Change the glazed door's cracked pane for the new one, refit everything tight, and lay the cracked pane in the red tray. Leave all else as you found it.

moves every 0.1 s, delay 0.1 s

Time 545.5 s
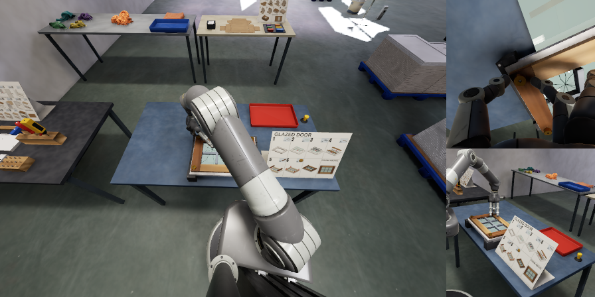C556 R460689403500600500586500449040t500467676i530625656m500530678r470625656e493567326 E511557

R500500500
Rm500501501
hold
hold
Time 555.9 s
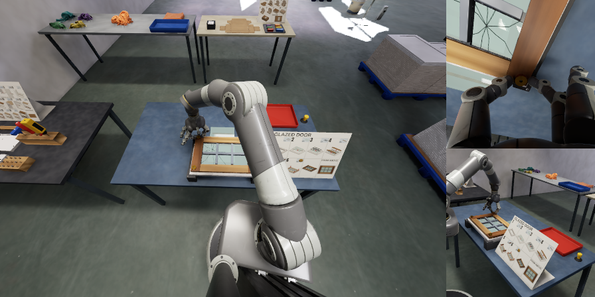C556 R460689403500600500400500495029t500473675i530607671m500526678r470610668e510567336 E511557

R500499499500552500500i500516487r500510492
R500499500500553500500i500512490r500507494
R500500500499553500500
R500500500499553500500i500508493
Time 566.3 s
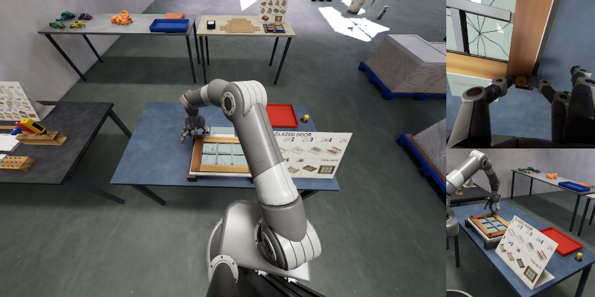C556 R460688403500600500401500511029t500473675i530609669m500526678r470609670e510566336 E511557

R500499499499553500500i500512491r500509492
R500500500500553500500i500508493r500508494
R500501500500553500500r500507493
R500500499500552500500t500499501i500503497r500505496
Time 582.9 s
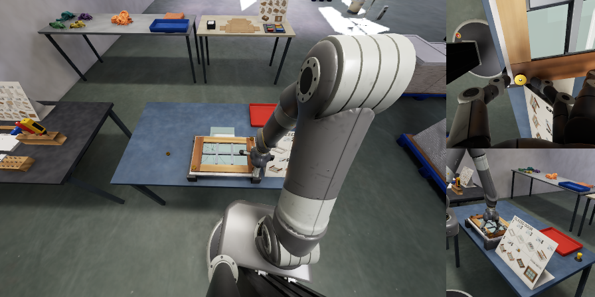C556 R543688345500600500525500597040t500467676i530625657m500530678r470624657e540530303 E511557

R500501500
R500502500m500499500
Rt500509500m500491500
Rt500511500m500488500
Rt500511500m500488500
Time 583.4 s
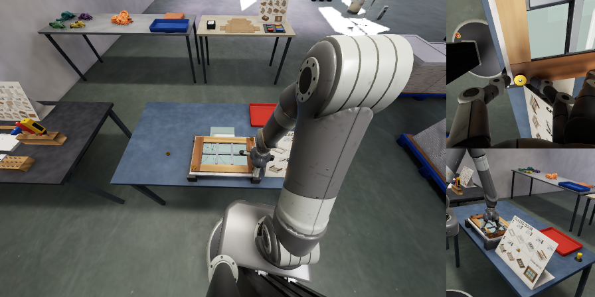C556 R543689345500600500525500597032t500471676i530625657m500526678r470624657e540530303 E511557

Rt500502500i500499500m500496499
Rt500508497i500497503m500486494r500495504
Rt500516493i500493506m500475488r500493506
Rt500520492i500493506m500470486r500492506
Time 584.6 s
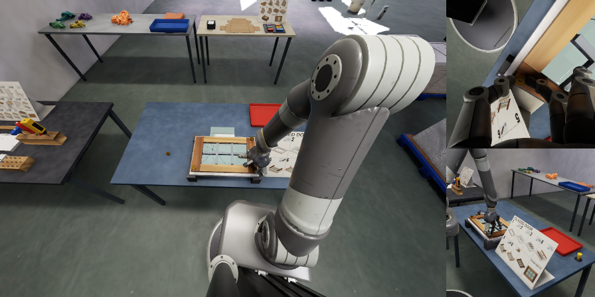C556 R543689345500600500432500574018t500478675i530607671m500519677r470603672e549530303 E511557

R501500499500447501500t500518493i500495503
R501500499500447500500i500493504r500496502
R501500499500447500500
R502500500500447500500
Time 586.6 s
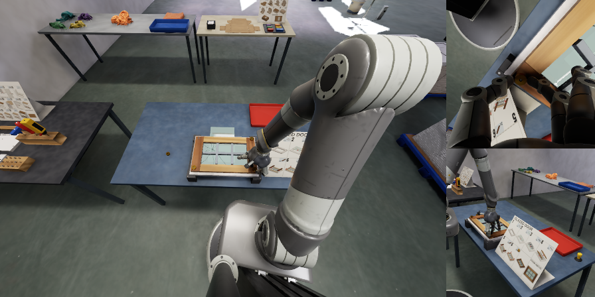C556 R544689345500600500461500592025t500474675i530615665m500523678r470612667e545530303 E511557

R500500500500552500500t500504500m500498500
R500500500500524500500t500501500m500500499
R500500500500479500500t500508497i500498502m500487495r500498502
R500500500500453500500t500515494i500495504m500475490r500493506
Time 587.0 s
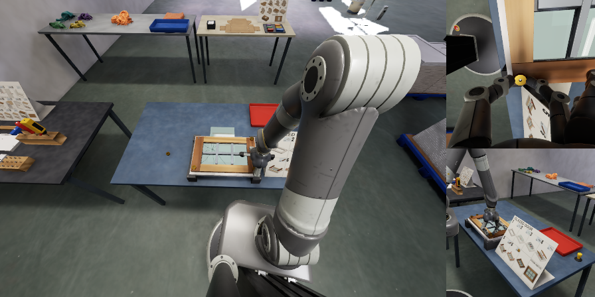C556 R544689345500600500508500600022t500476676i530624657m500521678r470624657e543530303 E511557

R500500500500447500500t500520491i500493506m500468485
R500499500500446500500i500492506m500470486r500492506
R500499499500446500500i500492506m500470486r500492506
R501499499500447500500t500519492i500492506r500492506e511500499
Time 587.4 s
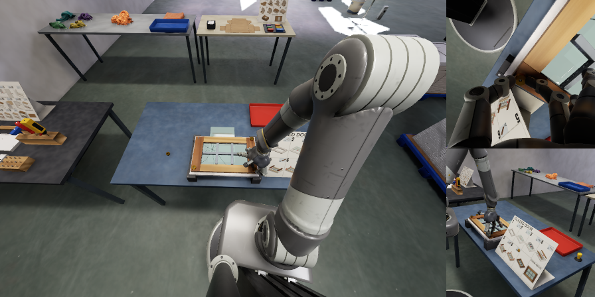C556 R543689345500600500432500573017t500478675i530616663m500519677r470616664e550530303 E511557

R501499499500447500500i500492505r500492505
R501499499500447500500i500492505m500469486r500492505
R501499499500447500500i500492505r500492505
R501500499500448500500i500492505r500492505
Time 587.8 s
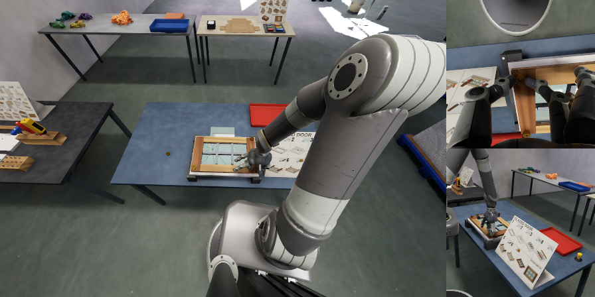C556 R543689345500600500400500498017t500479675i530607670m500519678r470606670e556531303 E511557

R501500499500448500500t500517493i500492504m500470486r500493504
R501499500500447500500t500508497i500499500m500485495r500499500
R501500500500447500500t500499500i500505497m500500501r500505497
R502500500500476500500t500498500m500501500
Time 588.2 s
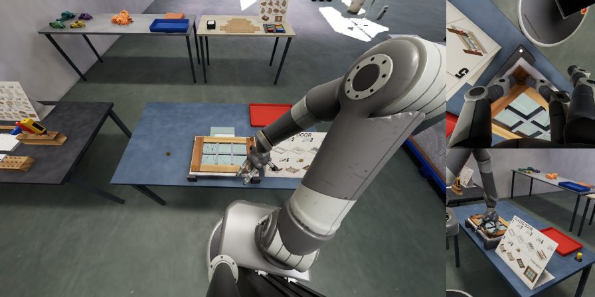C556 R543689345500600500434500425018t500479675i530600673m500520678r470600674e563532303 E511557

R502500500500521500500t500497500m500502500r500504498
R501500500500548500500t500496500m500503499
R499500500500554500500
R500500500500554500500t500499500
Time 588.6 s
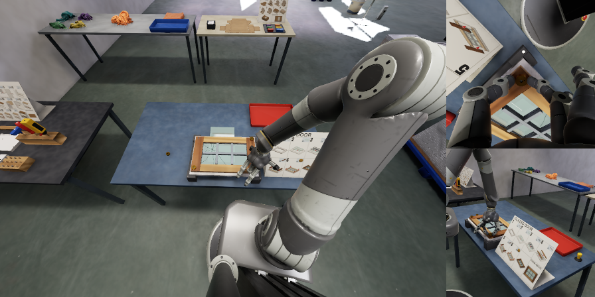C556 R544689345500600500412500452026t500475675i530605670m500524678r470605671e559531303 E511557

R500500500500553500500i500504498m500501500r500503498
R500500500500553500500t500499500i500511493r500511493
R500500500500553500500i500513491m500501500r500514490
R500500500499553500500t500498501i500512491m500501500r500513490
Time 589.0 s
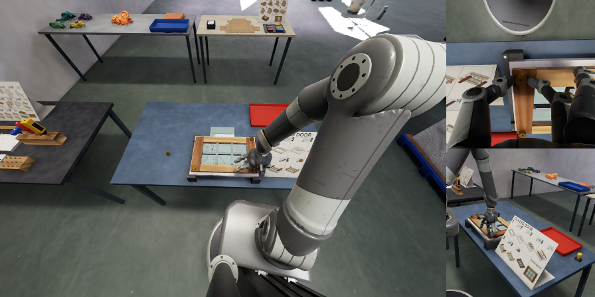C556 R544689345500600500406500533028t500474675i530612666m500525678r470612667e552530303 E511557

R500500499499553500500i500509493r500509493
R500500499500553500500i500506495r500506495
R500499500500553500500i500504497m500499500r500504497
R500499500500552500500t500505500m500495500
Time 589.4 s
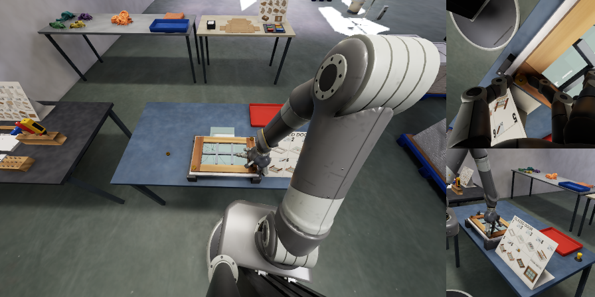C556 R544689345500600500461500592030t500472676i530623658m500526678r470624658e545530303 E511557

R500500500500552500500
R500500500500538500500t500505500m500495500
R500500500500516500500t500501500m500495500
Rt500505498i500499501m500493497r500501499
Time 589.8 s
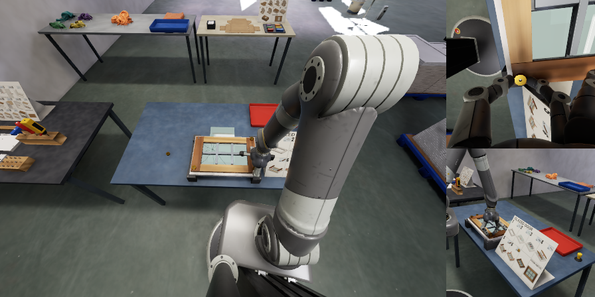C556 R544689345499600500525500597023t500475676i530625657m500522678r470623658e541530303 E511557

Rt500513495i500496504m500482492r500497502
Rt500521492i500492507m500472487r500494505
R499500500500485500500t500520492i500491507r500492507
R499499500500463500500t500519493i500492507r500493505
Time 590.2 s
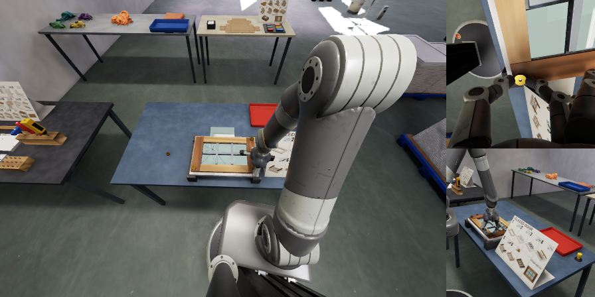C556 R544689345499600500523500597019t500477675i530620661m500520677r470616664e542530303 E511557

R499499501500449500500t500517493i500492506m500474489r500495504
R499500500500446500500i500492505m500475489r500495503
R499500500501446500500t500516494i500492505m500476490r500494504
R499499499500446500500i500493504
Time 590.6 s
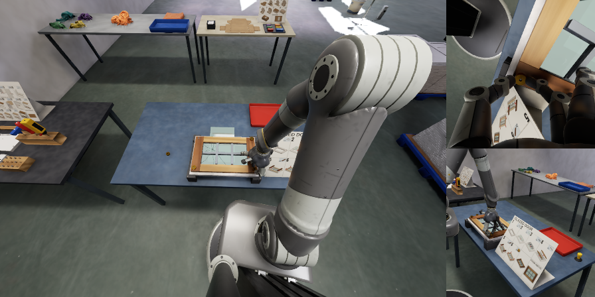C556 R544689345500600500450500586019t500478675i530609669m500520677r470609669e548530303 E511557

R500499499500446500500i500492504r500495503
R500500499500447500500i500493504
R500500499500447500500t500515494i500494503
R500500498500447500500i500494503r500498501
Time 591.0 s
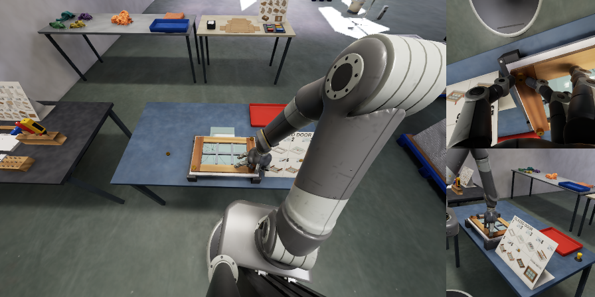C556 R543689345500600500402500520019t500478675i530601674m500520678r470604673e554531303 E511557

R501500498500447500500
R501500498499447500500t500514495m500477491r500498501
R501500498499447500500t500507498i500500499m500489496r500499500
R502500499500448500500t500499500i500502499m500499500r500501500e514503499
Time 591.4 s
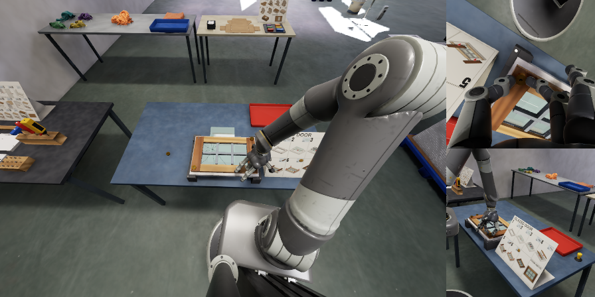C556 R543689345500600500420500440019t500478675i530596676m500520678r470602674e562532303 E511557

R502500499500477500500t500498500m500501500r500502499
R502500499500521500500t500497500m500502500
R502500499500547500500t500497500m500502500
R500500500500554500500
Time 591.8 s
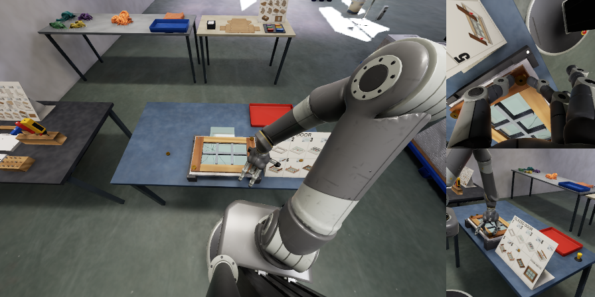C556 R543689345500600500425500434025t500475676i530598675m500523678r470603673e560532302 E511557

R500500500500554500500
R500500500500554500500t500498500i500513493m500501500r500510493
R500500500500553500500
R500500500500553500500i500514491m500501500r500512492
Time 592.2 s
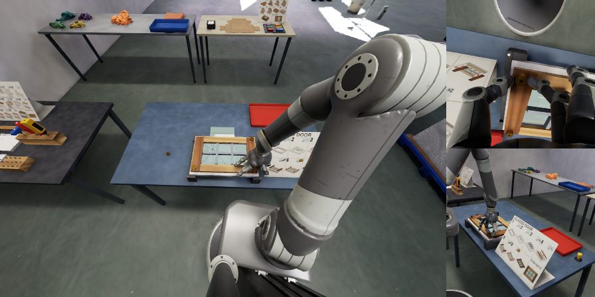C556 R543689345500600500401500513028t500473676i530605672m500525678r470608670e553531303 E511557

R500500500500553500500i500512491m500501500r500511492
R500500500500553500500i500514489m500499500r500512491
R500500500500553500500t500505500m500495500
R500499500500552500500
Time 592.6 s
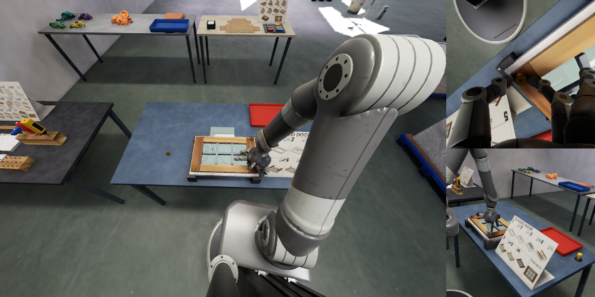C556 R543689345500600500443500582029t500472676i530621660m500525678r470622660e546530303 E511557

R500499500500552500500m500495500
R500500500500552500500t500499500m500499499
R500500500500524500500t500506498i500499501m500490496r500498502
R500500500500479500500t500512496i500495504m500481493r500494505
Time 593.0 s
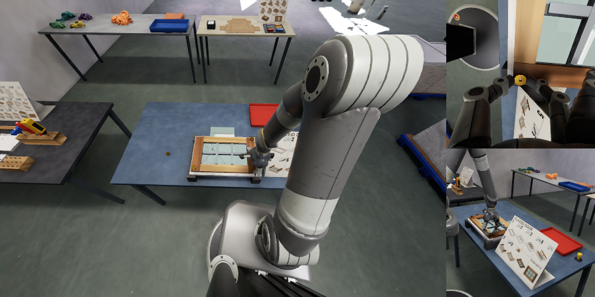C556 R544689345500600500515500599023t500475676i530624657m500521678r470624657e541530303 E511557

R500500500500453500500t500514495i500492507m500480492r500493506
R500500499500447500500t500511496i500493506m500484494r500492506
R500500499500446500500t500512495i500492506m500481492r500492506
R501500499500446500500t500513495i500491506m500479491r500492506
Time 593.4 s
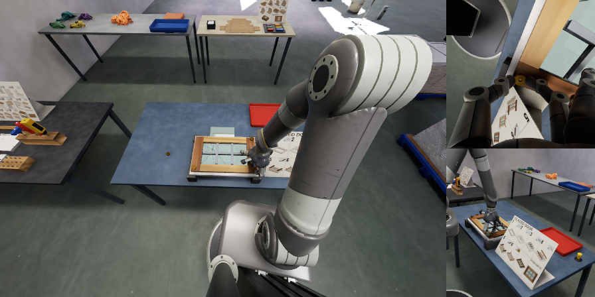C556 R543689345500600500449500586018t500477675i530617663m500519677r470616664e548530303 E511557

R501499499500447500500t500514495i500493505m500478491r500492505
R501499499500447500500i500492505r500492505
R501500499499447500500i500492505r500492505
R501500500499448500500m500477490r500492505
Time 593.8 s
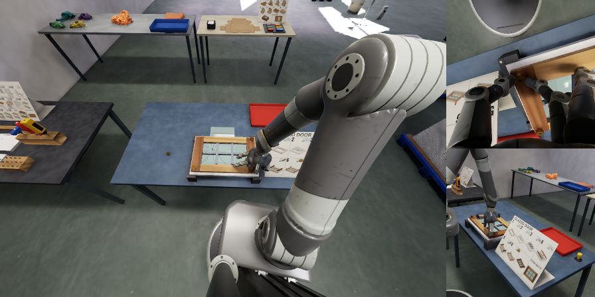C556 R543689345500600500402500519018t500478675i530607670m500520678r470607670e555531303 E511557

R501500500500448500500i500495503
R501500499500447500500t500512495m500478491
R501500499500447500500t500506498i500499500m500489496r500501499
R502500500500448500500t500499500i500502499m500500501r500503498
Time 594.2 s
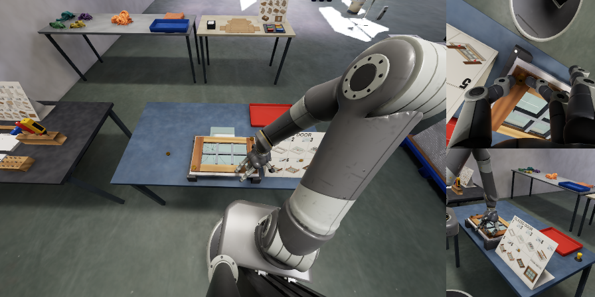C556 R543689345500600500420500441018t500478675i530601674m500520678r470600675e562532302 E511557

R502500500500476500500t500498500m500501500
R501500500500520500500t500497500m500502500
R500500500500547500500t500496500m500502499e482496501
R500500500500554500500
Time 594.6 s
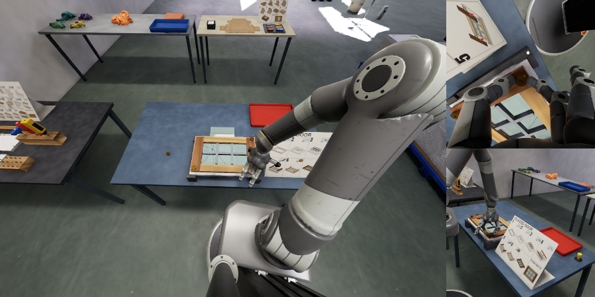C556 R543689345500600500425500434024t500476675i530604673m500523678r470603673e560532303 E511557

R500500500500554500500t500499500m500501499
R501500500500554500500
R500500500500553500500t500499500i500510493m500502500r500511493
R499500500500553500500i500512492r500514491
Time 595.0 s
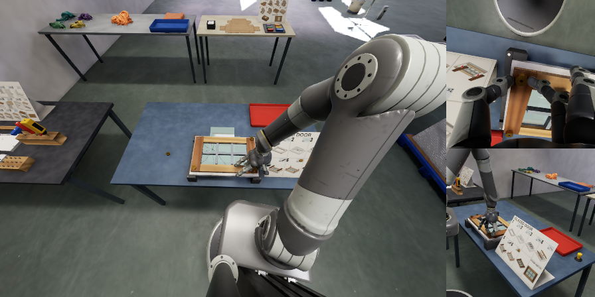C556 R544689345500600500401500512027t500474675i530604673m500525677r470603673e553531303 E511557

R500500500500553500500i500512491r500513491
R500500499500553500500t500499501i500511492r500510492
R500500499500553500500t500499501i500509493r500508494
R500500500500552500500i500508494r500507494
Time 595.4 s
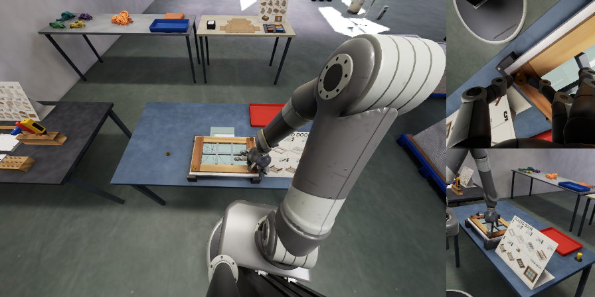C556 R543689345500600500443500582030t500473675i530620662m500526678r470619662e546530303 E511557

R500499500500553500500t500505500m500492500
R500499500500553500500m500491501
R500500500500538500500t500505500m500496501
R500500500500516500500t500501500m500499500
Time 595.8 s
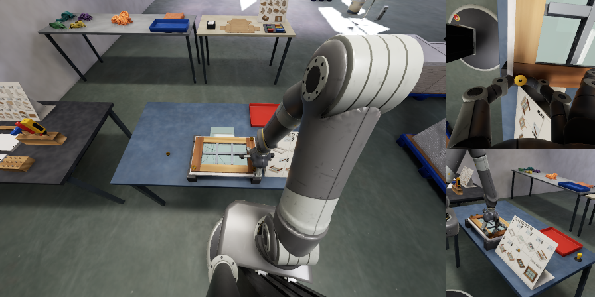C556 R544689345500600500519500598022t500475676i530623658m500521679r470624657e541530303 E511557

Rt500506498i500499500m500490496r500498502
Rt500512495i500496503m500480491r500493506
Rt500517494i500492506m500475489
R500500500500485500500t500516494i500493505r500492506
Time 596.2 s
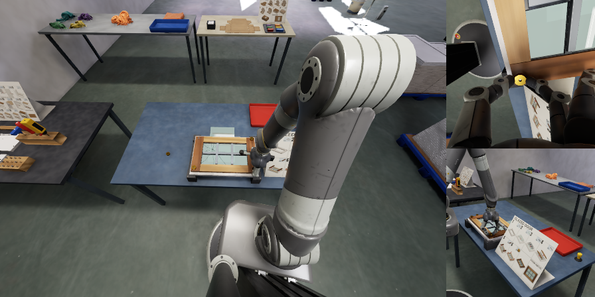C556 R543689345500600500526500597020t500477675i530617663m500520678r470621660e540530303 E511557

R500500500500463500500i500495503m500476490r500492506
R500500500500450500500i500499501r500492506
R500500500500447500500i500501499r500492505
R501500500500447500500r500492505
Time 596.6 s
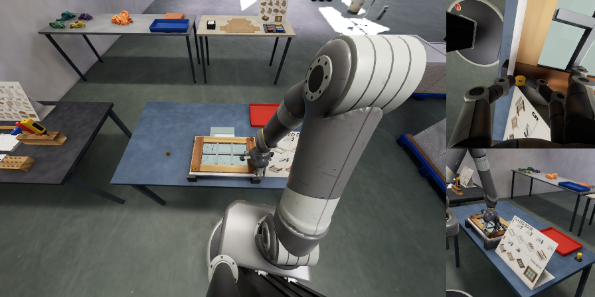C556 R543689345500600500468500595019t500478675i530607671m500519678r470611667e546530303 E511557

R501500499500446500500i500501499r500492505
R501500499500447500500i500496502r500492505
R501500499500447500500i500494503r500492504
R501500499500447500500
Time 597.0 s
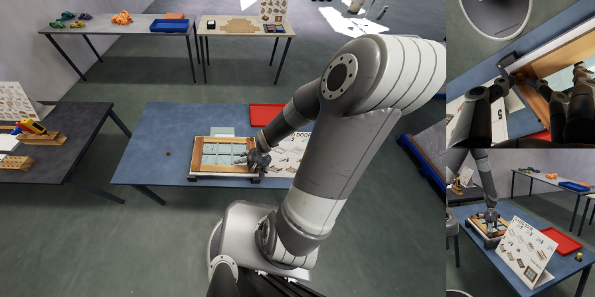C556 R543689345500600500408500540018t500478675i530606671m500520678r470602673e553530303 E511557

R501500499500447500500i500494503
R501500500499447500500i500494503r500497501
R501500500500447500500t500514495m500476490
R502500499500447500500t500507498i500499500m500488496r500499500
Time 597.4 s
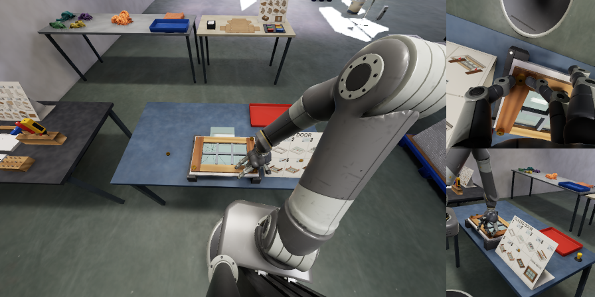C556 R543689345500600500409500458018t500478675i530599675m500520678r470596676e560532303 E511557

R502500499500448500500t500499500i500504498m500499500r500502499
R501500500500477500500t500498500m500501500
R501500500500521500500t500497500m500502500
R500500500500547500500t500496500m500503500
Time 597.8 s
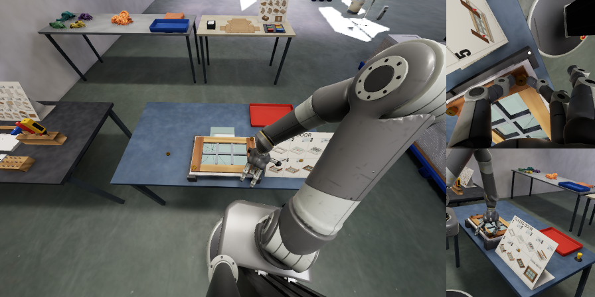C556 R543689345500600500439500421023t500477675i530601673m500522678r470597675e563532302 E511557

R500500500500553500500m500502499
R501500500500554500500
R500500499499554500500i500510494m500501500r500511494
R500500500499553500500t500499500i500516490m500501500r500516491e480498501
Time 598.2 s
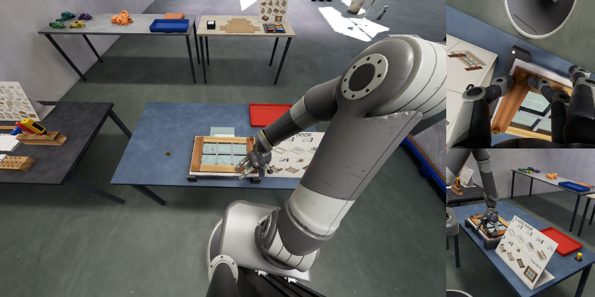C556 R544689345500600500400500492028t500473675i530602673m500525678r470598675e556531303 E511557

R500500501500553500500i500514490r500515491
R500500500500553500500t500499500i500511492m500501500r500513491
R500500499500553500500t500500501i500510492m500500501r500514489
R500500499500553499500t500504500m500496500
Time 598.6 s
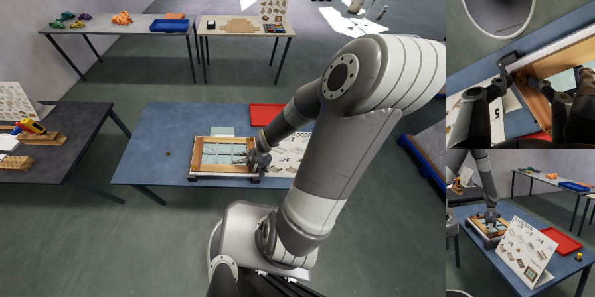C556 R544689345499600500427500568030t500473676i530619662m500525678r470616664e548530303 E511557

R500500500499553500500m500495500
R500500500500552500500t500505500m500494500
R500500500500552500500t500505500m500495500
R499499500500524500500t500501500m500498500
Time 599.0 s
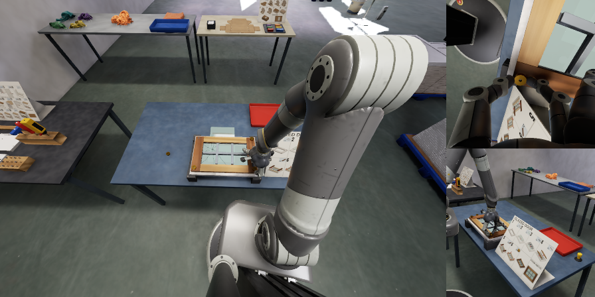C556 R543689345500600500501500600023t500476676i530624658m500522679r470625657e541530303 E511557

R499500500500479500500t500506498i500499501m500489496r500497503
R500500500500452500500t500512495i500495504m500480491r500493506
R501500500500446500500t500516494i500491507m500475489r500493506
R500500500500446500500t500515494i500492507m500477490r500492506
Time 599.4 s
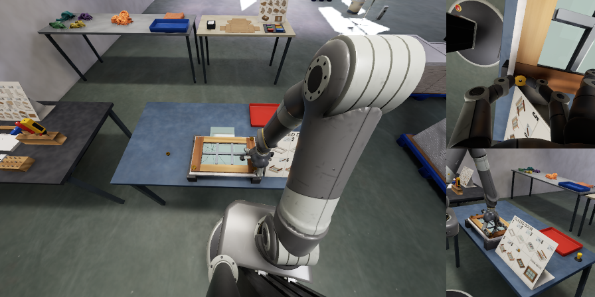C556 R543689345500600500469500595019t500477676i530620661m500519678r470621660e546530303 E511557

R501499500500446500500t500516494i500492506m500476490r500492506
R501499500500446500500i500492505r500492506
R501499499500447500500i500492505r500492505
R501499499500448500500i500492505r500492505
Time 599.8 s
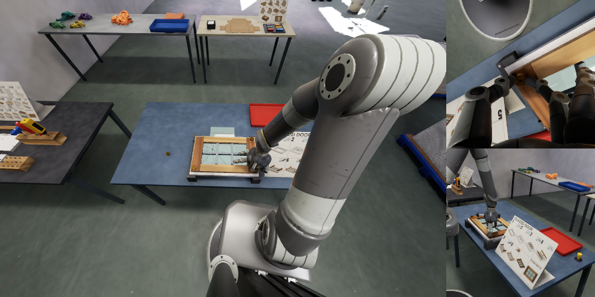C556 R543689345500600500408500539018t500478675i530609669m500520678r470611667e552530303 E511557

R501499500500447500500i500492505m500475489r500492505
R501499500500447500500i500492504r500492505
R501499500500447500500t500514495i500495502m500476490r500492504
R501499500500447500500t500507498i500501500m500488496r500499500
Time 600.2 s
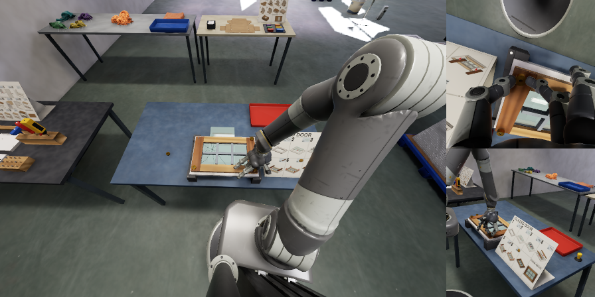C556 R543689345500600500409500459018t500479675i530600674m500520678r470602673e559532302 E511557

R501500500500448500500t500499500i500505498m500500501r500505497
R501500500500476500500t500498500m500501500
R501500500500520500500t500497500m500502500
R500500500500547500500t500496500m500503499
